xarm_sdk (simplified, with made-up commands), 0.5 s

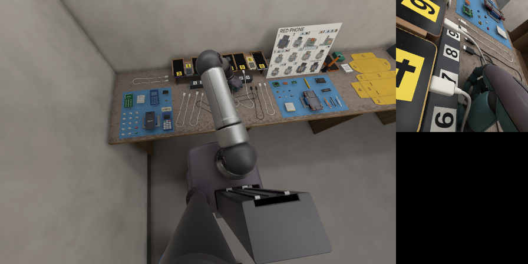R 609 -198 -5, 0 0 -100, -33 -94 0, 15, tips 17 26 106, 17 68 107, 6 43 74, -10 40 66, -21 40 59. Base. Camera -2 147 793, 36 -5 -93, -13 -99 0
arm.set_servo_cartesian([608.8, -198.0, -4.7, -179.9, 0.0, -19.2])
arm.set_gripper_position(135)
arm.move_thumb(17.0, 25.6, 106.4)
arm.move_index(17.5, 68.3, 107.0)
arm.move_middle(6.4, 43.3, 74.3)
arm.move_ring(-9.8, 40.4, 66.2)
arm.move_little(-20.9, 39.6, 59.4)
base.move(0.0, 0.0, 0.0)

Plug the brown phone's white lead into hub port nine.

arm.set_servo_cartesian([608.7, -197.5, -7.8, -179.9, 0.1, -19.1])
arm.set_gripper_position(55)
arm.move_thumb(17.1, 30.5, 106.4)
arm.move_index(17.6, 61.3, 108.1)
arm.move_middle(6.4, 43.3, 74.4)
arm.move_little(-20.7, 39.6, 59.6)
